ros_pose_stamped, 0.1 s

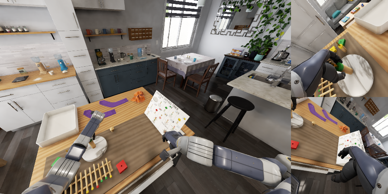R 365 -122 1191, 0 0 -100, 97 26 0, 70, tips 15 5 125, 24 90 126, 6 89 125, -10 40 66, -22 39 60. L 499 412 1013, 1 0 -100, 54 -84 0, 30, tips 16 -24 124, 23 -69 125, 7 -69 125, -10 -40 66, -22 -39 59. Base. Head 0 37. Camera 122 0 1706, 79 0 -61, 0 -100 0
right_pose: {position: {x: 0.3645, y: -0.1219, z: 1.1913}, orientation: {x: -0.608, y: -0.794, z: 0.001, w: 0.000}}
right_gripper: {position: 0.0696}
right_thumb: {thumb_x: 0.0152, thumb_y: 0.0046, thumb_z: 0.1248}
right_index: {index_x: 0.0235, index_y: 0.0896, index_z: 0.1255}
right_middle: {middle_x: 0.0059, middle_y: 0.0888, middle_z: 0.1253}
right_ring: {ring_x: -0.0099, ring_y: 0.0402, ring_z: 0.0663}
right_little: {little_x: -0.0217, little_y: 0.0392, little_z: 0.0598}
left_pose: {position: {x: 0.4993, y: 0.4124, z: 1.0126}, orientation: {x: 0.960, y: 0.279, z: 0.003, w: 0.001}}
left_gripper: {position: 0.0304}
left_thumb: {thumb_x: 0.0156, thumb_y: -0.0238, thumb_z: 0.1244}
left_index: {index_x: 0.0235, index_y: -0.0691, index_z: 0.1253}
left_middle: {middle_x: 0.0067, middle_y: -0.0693, middle_z: 0.1251}
left_ring: {ring_x: -0.0098, ring_y: -0.0403, ring_z: 0.0659}
left_little: {little_x: -0.0217, little_y: -0.0387, little_z: 0.0595}
base: {forward: 0.0000, left: 0.0000, turn_left: 0.000}
head: {pan: 0.001, tilt: 0.650}

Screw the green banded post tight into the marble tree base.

right_pose: {position: {x: 0.3639, y: -0.1216, z: 1.1915}, orientation: {x: -0.608, y: -0.794, z: 0.001, w: 0.000}}
right_gripper: {position: 0.0695}
right_thumb: {thumb_x: 0.0152, thumb_y: 0.0052, thumb_z: 0.1248}
right_index: {index_x: 0.0235, index_y: 0.0901, index_z: 0.1249}
right_middle: {middle_x: 0.0058, middle_y: 0.0883, middle_z: 0.1254}
right_ring: {ring_x: -0.0100, ring_y: 0.0403, ring_z: 0.0658}
right_little: {little_x: -0.0210, little_y: 0.0392, little_z: 0.0599}
left_pose: {position: {x: 0.4985, y: 0.4128, z: 1.0130}, orientation: {x: 0.965, y: 0.262, z: 0.002, w: 0.000}}
left_gripper: {position: 0.0232}
left_thumb: {thumb_x: 0.0146, thumb_y: -0.0277, thumb_z: 0.1244}
left_index: {index_x: 0.0235, index_y: -0.0643, index_z: 0.1253}
left_middle: {middle_x: 0.0067, middle_y: -0.0645, middle_z: 0.1251}
left_little: {little_x: -0.0215, little_y: -0.0388, little_z: 0.0596}
base: {forward: 0.0000, left: -0.0001, turn_left: 0.000}
head: {pan: 0.002, tilt: 0.650}
